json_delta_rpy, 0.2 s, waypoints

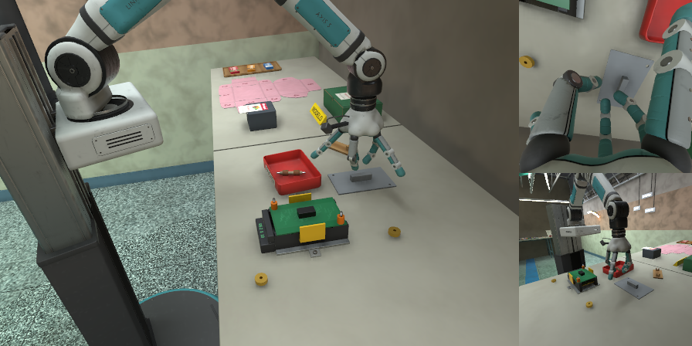R 613 -259 101, 0 0 -100, 87 49 0, 29, tips 0 -23 146, 110 -35 132, 13 18 146, -13 18 146, -113 -36 129. Base. Camera 63 -825 555, 36 77 -52, 88 -47 -9

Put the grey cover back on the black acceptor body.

{"arm": {"position": {"x": 26.8, "y": 21.3, "z": -7.4}, "rotation": {"roll": 0.0, "pitch": -0.1, "yaw": 24.1}, "thumb": {"thumb_x": 0.0, "thumb_y": -0.1, "thumb_z": 0.0}, "index": {"index_x": 3.7, "index_y": -1.1, "index_z": -3.7}, "middle": {"middle_x": -0.3, "middle_y": -0.3, "middle_z": -0.1}, "ring": {"ring_x": 0.0, "ring_y": -0.2, "ring_z": 0.0}, "little": {"little_x": 0.2, "little_y": 0.1, "little_z": 0.2}}, "base": {"forward": -0.1, "left": 0.2, "turn_left": 0.0}}
